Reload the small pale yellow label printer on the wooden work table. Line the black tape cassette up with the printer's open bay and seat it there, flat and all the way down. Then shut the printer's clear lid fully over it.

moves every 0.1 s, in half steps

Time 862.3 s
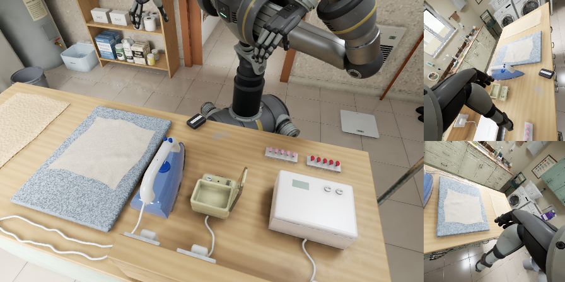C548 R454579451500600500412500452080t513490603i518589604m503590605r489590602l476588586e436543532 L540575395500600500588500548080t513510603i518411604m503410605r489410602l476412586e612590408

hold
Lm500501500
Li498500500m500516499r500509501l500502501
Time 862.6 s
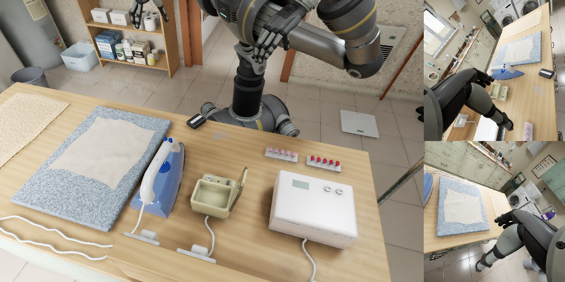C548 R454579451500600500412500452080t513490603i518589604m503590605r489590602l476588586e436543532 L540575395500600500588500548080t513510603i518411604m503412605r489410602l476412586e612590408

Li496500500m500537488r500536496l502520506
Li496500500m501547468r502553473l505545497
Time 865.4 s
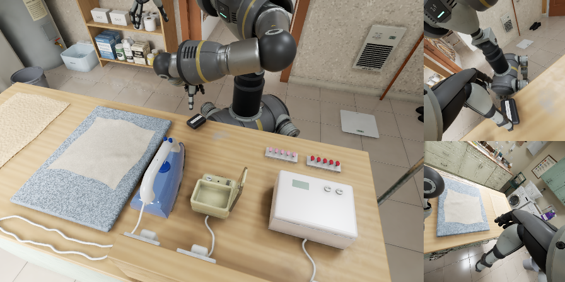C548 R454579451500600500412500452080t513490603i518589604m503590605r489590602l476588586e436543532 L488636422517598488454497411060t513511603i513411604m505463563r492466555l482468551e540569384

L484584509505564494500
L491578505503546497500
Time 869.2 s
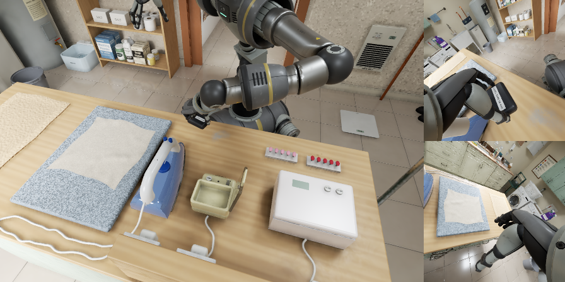C548 R454579451500600500412500452080t513490603i518589604m503590605r489590602l476588586e436543532 L491637398511598517586499449044t513500605i513423606m505462552r492465547l482465543e578580386

L511500451500422500500
L511500451500420500500
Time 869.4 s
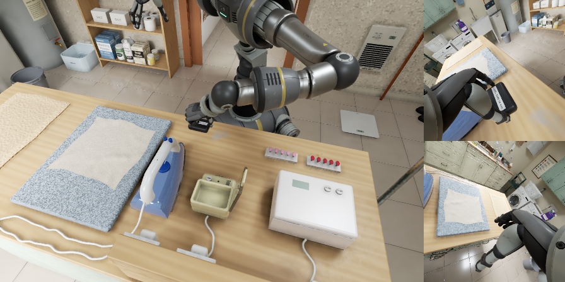C548 R454579451500600500412500452080t513490603i518589604m503590605r489590602l476588586e436543532 L492637393505598520597500476044t513500605i513423606m505462552r492465547l482465543e586586389

L511500451500420500500
L511500451499420498500e538536524
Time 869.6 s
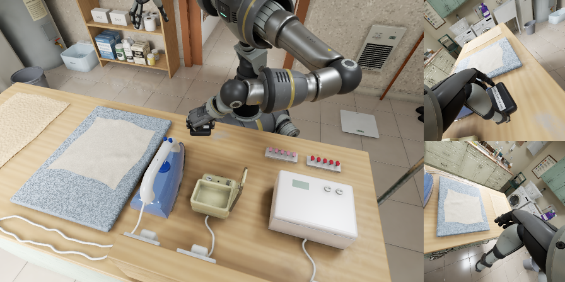C548 R454579451500600500412500452080t513490603i518589604m503590605r489590602l476588586e436543532 L493637388499598521600499506044t513500605i513423606m505462552r492465547l482465543e592592392

L511500451499420498500e531522520
L511500451500420500500e523514516
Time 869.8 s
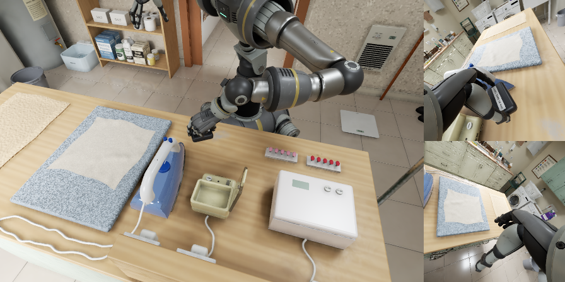C548 R454579451500600500412500452080t513490603i518589604m503590605r489590602l476588586e436543532 L494637383494598520594499535044t513500605i513423606m505462552r492465547l482465543e595595395

L511500451500420500500e511510509
L511500451500420500500
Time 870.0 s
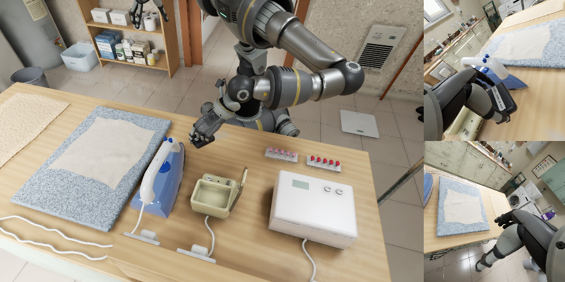C548 R454579451500600500412500452080t513490603i518589604m503590605r489590602l476588586e436543532 L495637377488598517579499561044t513500605i513423606m505462552r492465547l482465543e597596396

L509502452500420500500
L509500452500420500500
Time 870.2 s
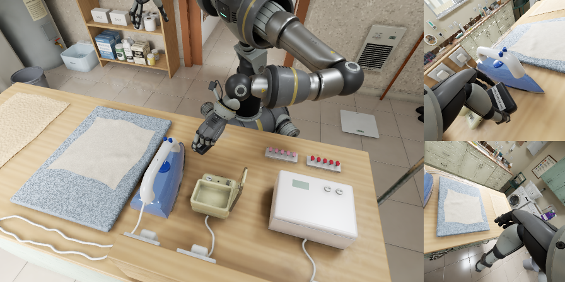C548 R454579451500600500412500452080t513490603i518589604m503590605r489590602l476588586e436543532 L496637372484598513558499582044t513500605i513423606m505462552r492465547l482465543e596596395

L509498453498420501500
L509500453498420501500
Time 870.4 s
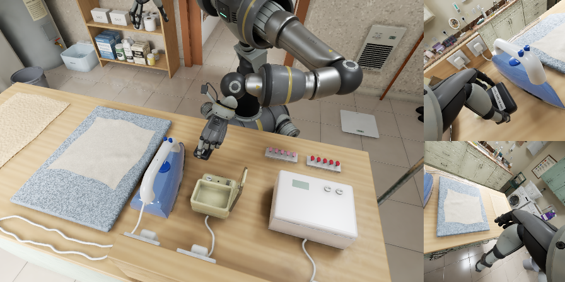C548 R454579451500600500412500452080t513490603i518589604m503590605r489590602l476588586e436543532 L497637367481598507531499595044t513500605i513423606m505462552r492465547l482465543e593594393

L509500452500420500500
L509500452500420500500
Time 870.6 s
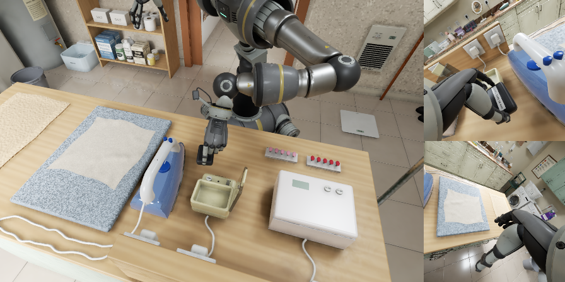C548 R454579451500600500412500452080t513490603i518589604m503590605r489590602l476588586e436543532 L498637361480598501502499600044t513500605i513423606m505462552r492465547l482465543e588589390

L507500454500420500500t502482500i500518500r499499499
L507500454500420500500
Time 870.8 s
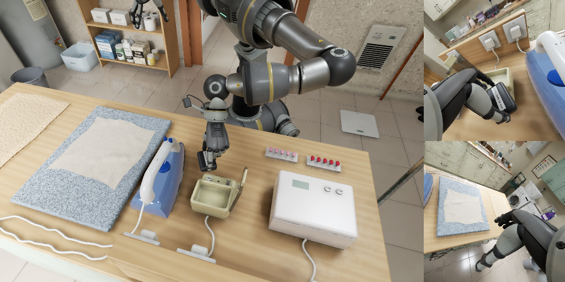C548 R454579451500600500412500452080t513490603i518589604m503590605r489590602l476588586e436543532 L499637356480598495473499596044t513500605i512423606m505462552r491464547l482465543e581582387

L507500454500420500500e419448480
L507500452500420500500e418458484
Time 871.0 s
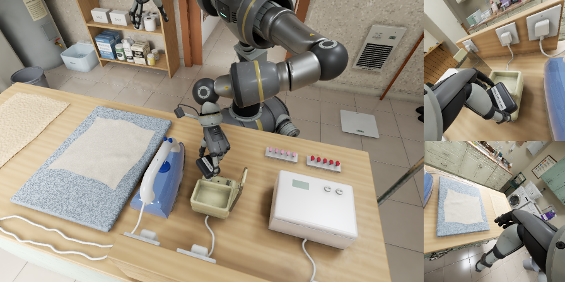C548 R454579451500600500412500452080t513490603i518589604m503590605r489590602l476588586e436543532 L500637350483598489445499584044t514500605i512423606m505462552r491464547l482465543e573576385

L507502452500420500500e419468488
L508500450500420500500e421478492
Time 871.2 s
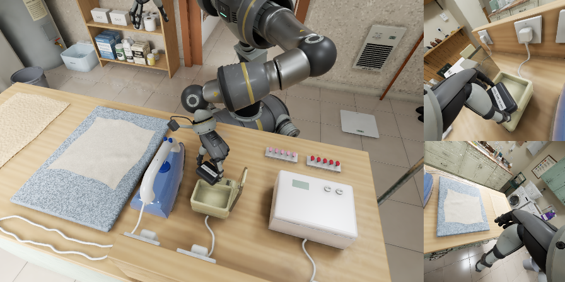C548 R454579451500600500412500452080t513490603i518589604m503590605r489590602l476588586e436543532 L501637345487598485423499564044t514500605i512423606m505462552r491464547l482465543e564572384

L509502445500422500500
L508508448500438500500
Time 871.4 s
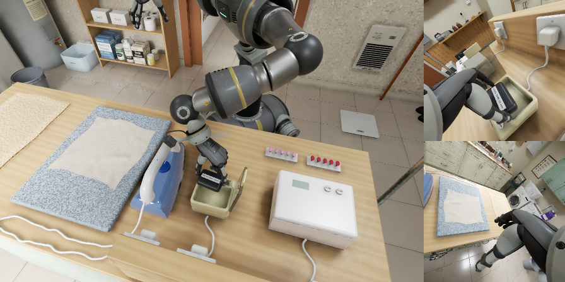C548 R454579451500600500412500452080t513490603i518589604m503590605r489590602l476588586e436543532 L502638339491598482408499540044t514500605i512423606m505462552r491464547l482465543e556571383

L508520458499462498500t500481500
L507524473498484501500
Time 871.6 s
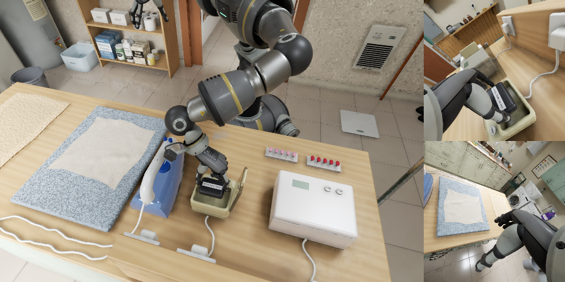C548 R454579451500600500412500452080t513490603i518589604m503590605r489590602l476588586e436543532 L502640335494598481404500529044t514500605i512423606m505462552r491464547l482465543e550571383

L502520487498496501500
L501510498500500500500t499482500i502518500
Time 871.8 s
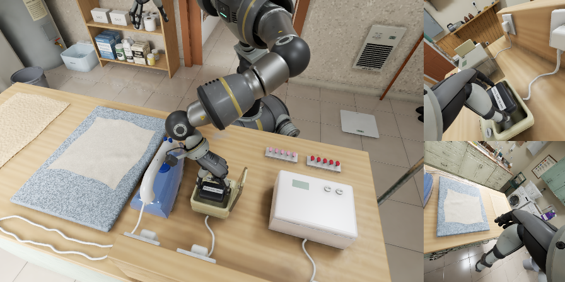C548 R454579451500600500412500452080t513490603i518589604m503590605r489590602l476588586e436543532 L503642334494598480404500528044t514500605i512423606m505462552r491464547l482465543e548572383

hold
hold
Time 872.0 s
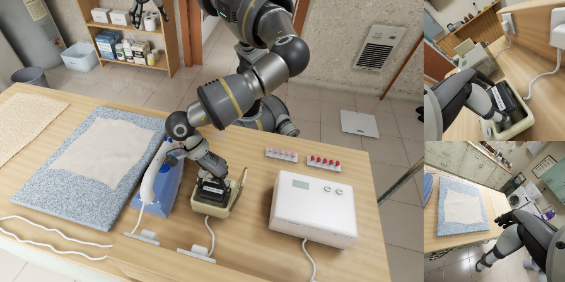C548 R454579451500600500412500452080t513490603i518589604m503590605r489590602l476588586e436543532 L503642334494598481404500528044t513500605i513423606m505462552r491464547l482465543e548572383

L500502500
L500508500500502500500
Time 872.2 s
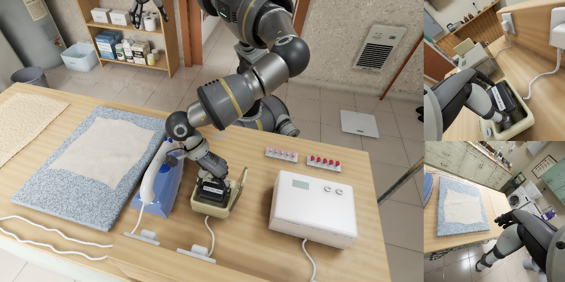C548 R454579451500600500412500452080t513490603i518589604m503590605r489590602l476588586e436543532 L503643334494598481404500529044t512500605i513423606m505462552r491464547l482465543e548572383

L501514502500506500500
L501518502
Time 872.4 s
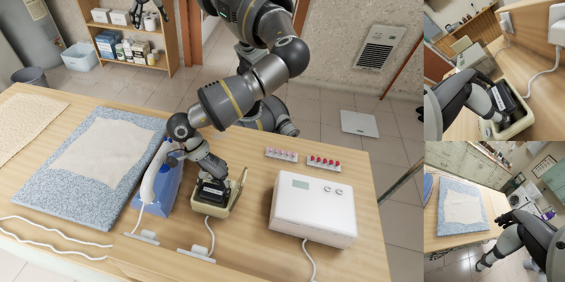C548 R454579451500600500412500452080t513490603i518589604m503590605r489590602l476588586e436543532 L503644334493598481405500531044t512500605i513423606m505462552r491464547l482465543e548573383

L500518500
L500518500
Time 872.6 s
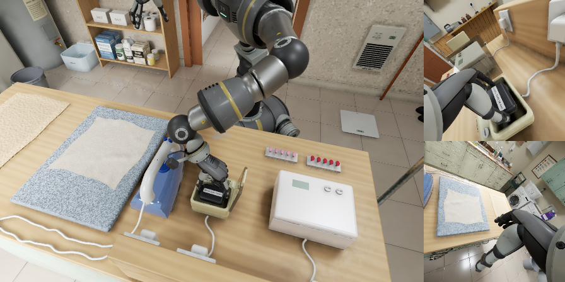C548 R454579451500600500412500452080t513490603i518589604m503590605r489590602l476588586e436543532 L503646334493598481405500531044t512500605i513423606m505462552r491464547l482465543e548573383

L500516500
L500512500
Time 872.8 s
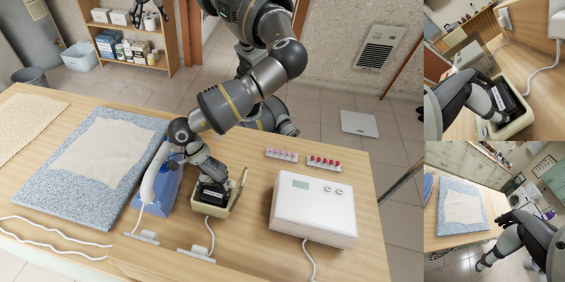C548 R454579451500600500412500452080t513490603i518589604m503590605r489590602l476588586e436543532 L503648334493598481405500531044t512500605i513423606m505462552r491464547l482465543e547574383

L500510500
L500510500
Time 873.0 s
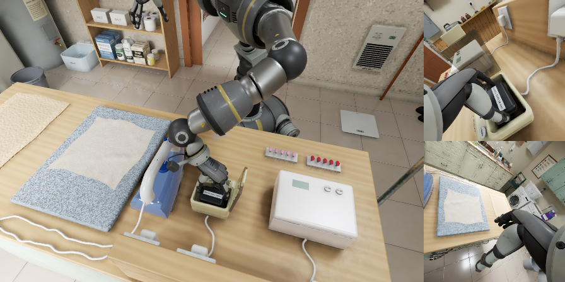C548 R454579451500600500412500452080t513490603i518589604m503590605r489590602l476588586e436543532 L503649334493598481405500531044t512500605i513423606m505462552r491464547l482465543e547574383

L500508500
hold
